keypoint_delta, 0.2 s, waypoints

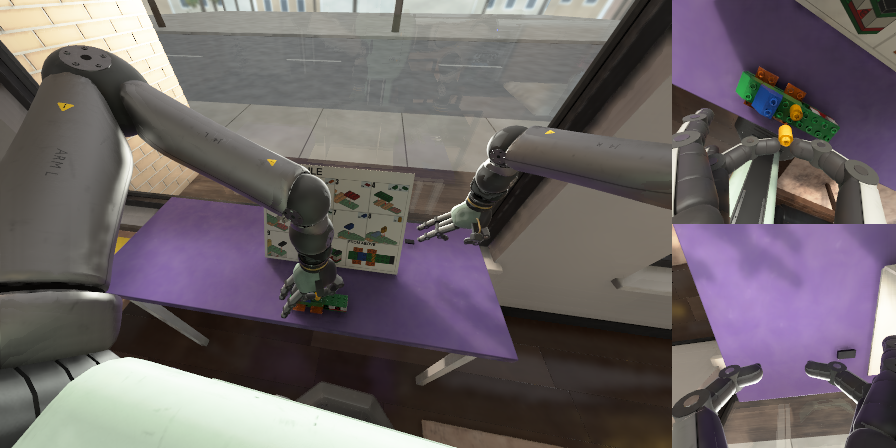R 353 525 414, 0 100 -1, -98 0 21, 43, tips 0 -31 129, 23 102 129, 0 29 130, -23 102 129. L -47 527 244, -2 100 -4, 96 3 27, 9, tips 0 15 130, 23 -83 142, 0 -11 131, -23 -83 142. Base. Camera 610, 0 74 68, 100 0 0

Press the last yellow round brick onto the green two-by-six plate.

R499499500495500501504500499t500500500i500500500m500500500r500500500 L502513500493499497510500502t500496498i500495497m500505497r500496497 B500500500
